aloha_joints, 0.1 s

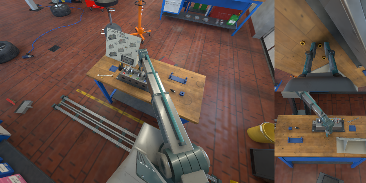R joints -38 86 158 158 0 -86 -14, 660 477 17, 0 0 -100, -79 62 0, 26. Torso joints 654. Base. Head 27 60. Camera 14 200 777, 45 23 -87, 46 -89 0
[-0.665, 1.507, 0.158, 0.158, -0.003, -1.509, -0.238, 0.27, 0.654, 0.000, 0.000, 0.000, 0.474, 1.046]

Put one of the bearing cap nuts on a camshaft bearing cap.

[-0.665, 1.506, 0.158, 0.158, -0.003, -1.509, -0.238, 0.07, 0.654, 0.000, 0.000, 0.000, 0.473, 1.046]
